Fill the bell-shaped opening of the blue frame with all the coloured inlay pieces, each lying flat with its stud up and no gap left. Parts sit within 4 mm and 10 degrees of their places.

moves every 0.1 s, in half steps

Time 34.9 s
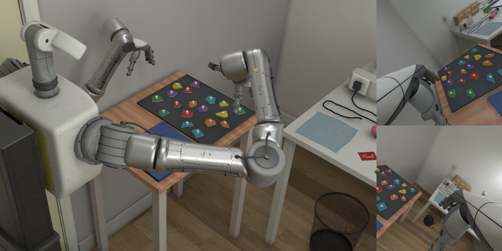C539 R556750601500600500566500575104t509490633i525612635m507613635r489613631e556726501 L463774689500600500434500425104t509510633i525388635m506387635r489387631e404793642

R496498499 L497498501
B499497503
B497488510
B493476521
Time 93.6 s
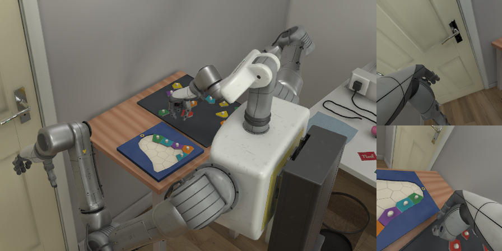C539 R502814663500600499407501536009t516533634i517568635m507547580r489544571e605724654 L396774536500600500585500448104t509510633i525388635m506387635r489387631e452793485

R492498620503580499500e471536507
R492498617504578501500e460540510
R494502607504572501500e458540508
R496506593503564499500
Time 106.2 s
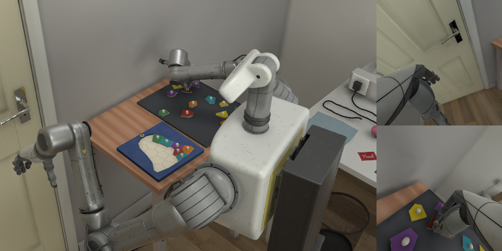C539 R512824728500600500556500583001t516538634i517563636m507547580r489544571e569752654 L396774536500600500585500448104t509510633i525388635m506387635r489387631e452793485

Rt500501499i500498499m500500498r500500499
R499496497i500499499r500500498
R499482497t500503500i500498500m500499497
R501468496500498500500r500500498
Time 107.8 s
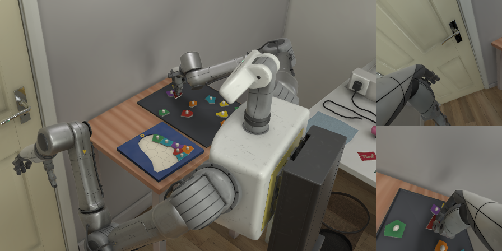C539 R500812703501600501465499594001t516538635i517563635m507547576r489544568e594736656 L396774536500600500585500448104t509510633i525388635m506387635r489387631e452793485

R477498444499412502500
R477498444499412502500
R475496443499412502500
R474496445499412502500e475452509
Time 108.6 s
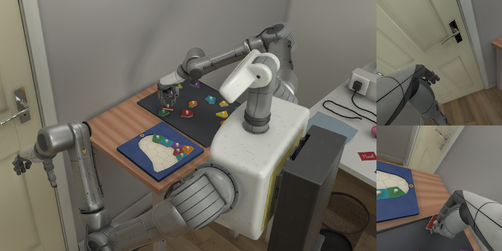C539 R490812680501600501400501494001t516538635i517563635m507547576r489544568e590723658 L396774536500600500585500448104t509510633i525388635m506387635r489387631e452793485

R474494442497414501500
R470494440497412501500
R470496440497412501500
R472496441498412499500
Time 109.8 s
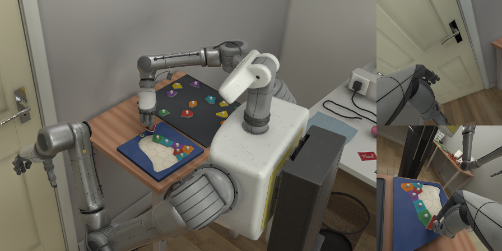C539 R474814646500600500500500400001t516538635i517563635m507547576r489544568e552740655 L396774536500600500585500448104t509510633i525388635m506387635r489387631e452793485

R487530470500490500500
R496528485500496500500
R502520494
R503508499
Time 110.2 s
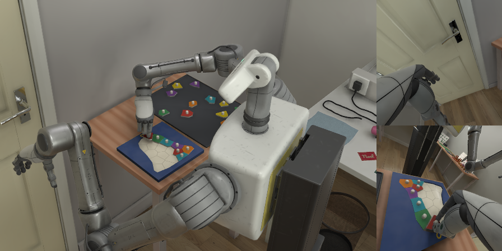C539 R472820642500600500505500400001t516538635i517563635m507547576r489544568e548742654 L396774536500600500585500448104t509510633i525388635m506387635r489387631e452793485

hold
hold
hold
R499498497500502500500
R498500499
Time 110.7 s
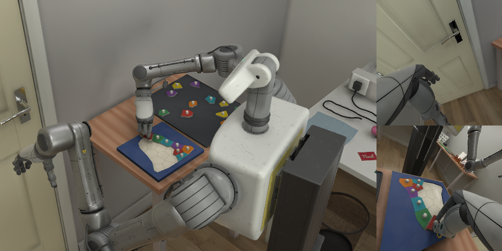C539 R472821643500600500504500400001t516538635i517563635m507547576r489544568e548743654 L396774536500600500585500448104t509510633i525388635m506387635r489387631e452793485

R499504497500502500500
R501506498
R503506499
R503502499500502500500
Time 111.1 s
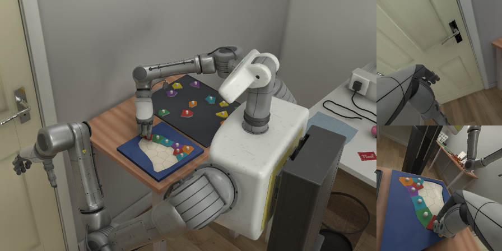C539 R472822643500600500504500400001t516538635i517563635m507547576r489544568e548744653 L396774536500600500585500448104t509510633i525388635m506387635r489387631e452793485

R503502499
R503500502500502500500
hold
hold
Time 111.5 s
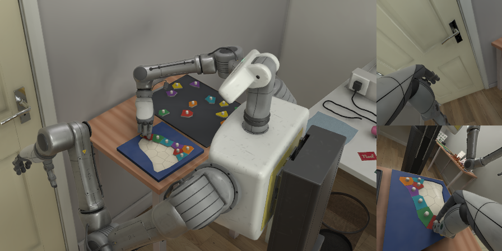C539 R472822643500600500502500400001t516538635i517563635m507547576r489544568e548744653 L396774536500600500585500448104t509510633i525388635m506387635r489387631e452793485

hold
Rt500502500i500499500
Rt500499500i500499500
Ri500501500
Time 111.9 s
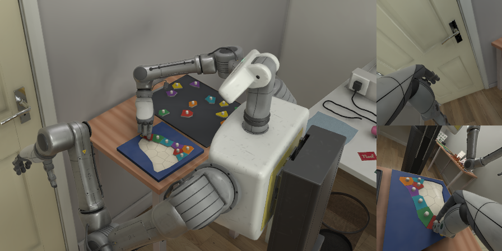C539 R472822643500600500502500400002t516537635i517563636m507547576r489544568e548744653 L396774536500600500585500448104t509510633i525388635m506387635r489387631e452793485

R501496498
Rt500499500i500501500
R499494497t500498500i500502500
R501484496t499496500i499504500
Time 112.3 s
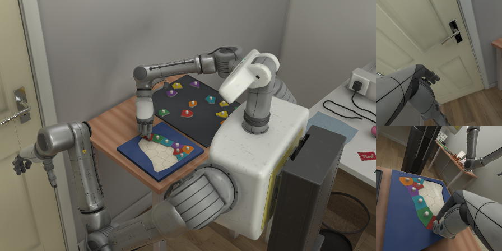C539 R472822643500600500502500400004t516536635i517565636m507547576r489544568e548744653 L396774536500600500585500448104t509510633i525388635m506387635r489387631e452793485

R506472499502502501500m500500501r500500501
R521462512502508501500m500500502r500500502
R540462527500516500500m500500502r500500502
R563472546500530500500i500501500m500500502r500500502e572472519
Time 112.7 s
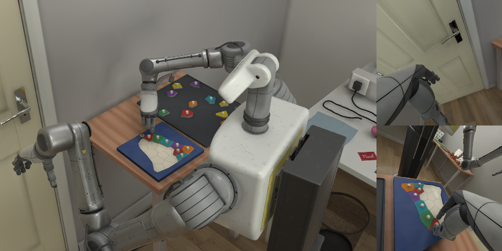C539 R477815647500600500494500400009t516533635i516568636m507547578r489544570e555740656 L396774536500600500585500448104t509510633i525388635m506387635r489387631e452793485

R583484560500546500500e598466519
R597492571500562500500m500500502e618466514
R601496572497572501500e624464505
R602498575499578502500e619454498
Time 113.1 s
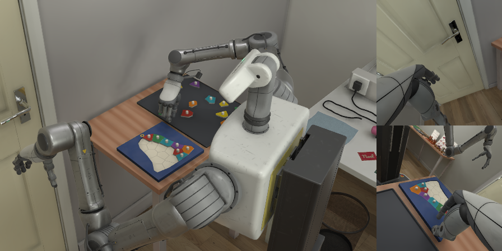C539 R494814660500600500457500410009t516533635i517568636m507547580r489544571e578732659 L396774536500600500585500448104t509510633i525388635m506387635r489387631e452793485

R602498575500580500500
R600496574500580500500
R600496574500580500500
R600498574502578501500
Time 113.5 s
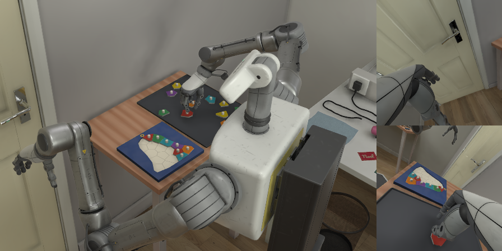C539 R517814678500600500411500454009t516533635i517568636m507547580r489544571e601720656 L396774536500600500585500448104t509510633i525388635m506387635r489387631e452793485

R600498574502578501500
R599498571500578500500
R598500570500578500500
R589502564502568501500
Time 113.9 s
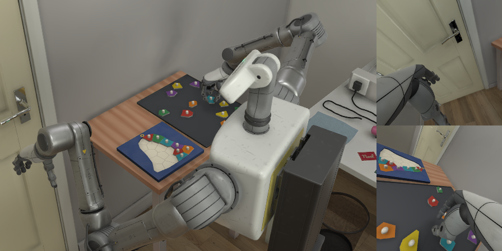C539 R538814694500600499400500508009t516533635i517568636m507547580r489544571e613709650 L396774536500600500585500448104t509510633i525388635m506387635r489387631e452793485

R576506555502556501500
R561512545501540498500
R547518534501524498500
R528522519501512498500
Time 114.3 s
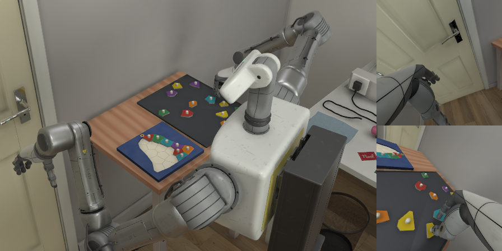C539 R550817703500600499406500534009t516533635i517568636m507547580r489544571e616706648 L396774536500600500585500448104t509510633i525388635m506387635r489387631e452793485

R514522507
R504512501
hold
hold
hold
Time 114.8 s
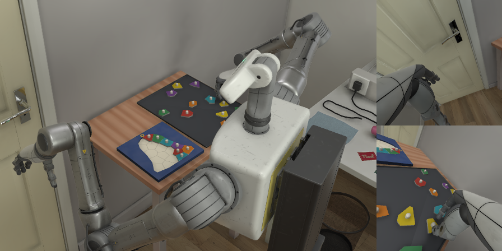C539 R551820703500600500406500535009t516533635i517568636m507547580r489544571e616708649 L396774536500600500585500448104t509510633i525388635m506387635r489387631e452793485

R499502497
R499506497e491508506
R498512499e488510507
R498514499
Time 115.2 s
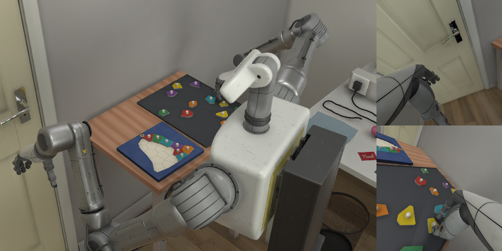C539 R550822704500600500406500534009t516533635i517568636m507547580r489544571e615709650 L396774536500600500585500448104t509510633i525388635m506387635r489387631e452793485

R499514497
R502508497
R501502498
hold
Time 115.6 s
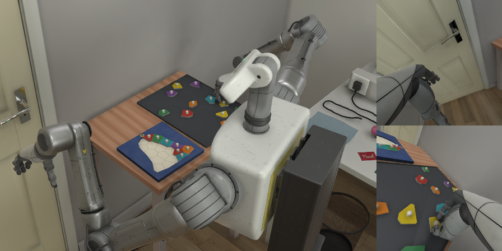C539 R550824704500600500406500534009t516533635i517568636m507547580r489544571e614711650 L396774536500600500585500448104t509510633i525388635m506387635r489387631e452793485

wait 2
Rt501505500i500496500
Rt501506500i500494500
Rt501506500i501494500
Rt501506500i501494500
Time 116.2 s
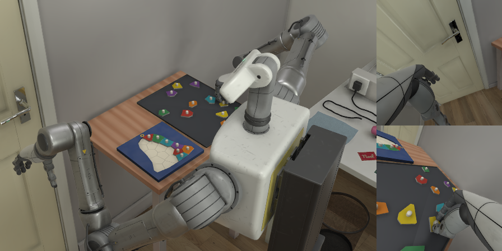C539 R550824704500600500406500534002t516537635i517564636m507547580r489544571e614711650 L396774536500600500585500448104t509510633i525388635m506387635r489387631e452793485

Rt500503499i500496499m499500499
Rm500500498r500500499
R502490497m500500497r500500498
R501476498i500498499m500500497
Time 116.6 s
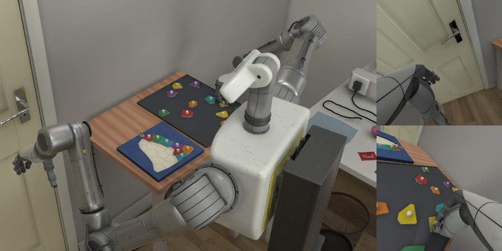C539 R550824704500600500406500534001t516538635i517563636m507547579r489544570e614710650 L396774536500600500585500448104t509510633i525388635m506387635r489387631e452793485

R491458489502496501500r500500498
R475446476502486501500
R451448455500472500500
R422462436500456500500
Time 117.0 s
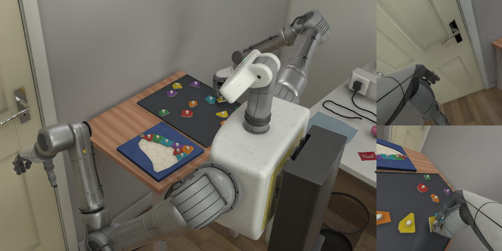C539 R545814699500600501403500525001t516538635i517563636m507547577r489544568e615705648 L396774536500600500585500448104t509510633i525388635m506387635r489387631e452793485

R403480419498438499500
R394492413498422499500
R393496412499414502500e444558530
R394498410499410502500
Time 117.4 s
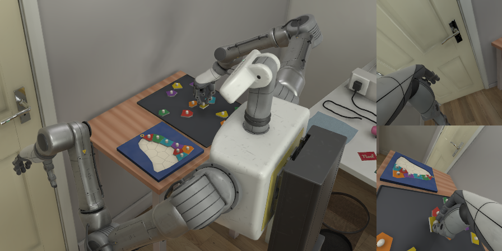C539 R524812683500600501403501474001t516538635i517563636m507547577r489544568e609712652 L396774536500600500585500448104t509510633i525388635m506387635r489387631e452793485

R392496409497410501500
R392496409498410499500
R393498412500410500500
R393498412500410500500e365566516
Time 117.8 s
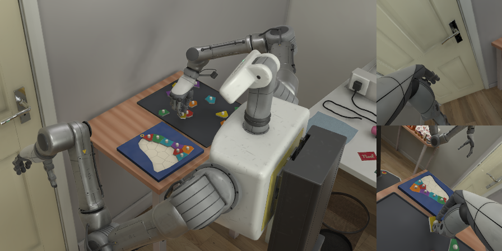C539 R502812665500600501439500421001t516538635i517563636m507547577r489544568e590727658 L396774536500600500585500448104t509510633i525388635m506387635r489387631e452793485

R394498410498410499500e350554506
R394496410500412500500
R399500414500418500500
R408504422501428498500
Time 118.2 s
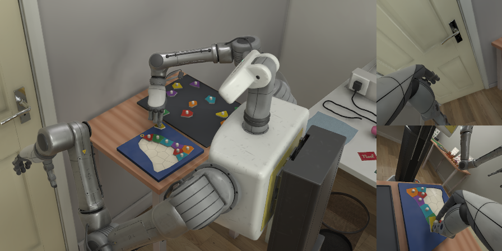C539 R480812647499600500497500400001t516538635i517563636m507547577r489544568e559737657 L396774536500600500585500448104t509510633i525388635m506387635r489387631e452793485

R425514436501444498500
R444526451500462500500
R468532469502478501500e438522473
R488532485e468516483
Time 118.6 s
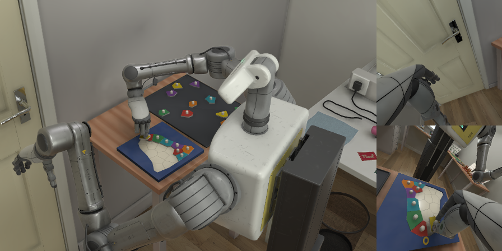C539 R468817637500600500528500404001t516538635i517563636m507547577r489544568e540743651 L396774536500600500585500448104t509510633i525388635m506387635r489387631e452793485

R499522497
R503510499
R501500498500500500500
R502498497
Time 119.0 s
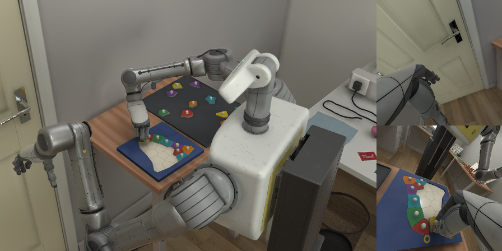C539 R467820637500600500529500404001t516538635i517563636m507547577r489544568e539744650 L396774536500600500585500448104t509510633i525388635m506387635r489387631e452793485

hold
hold
hold
R503498499
hold
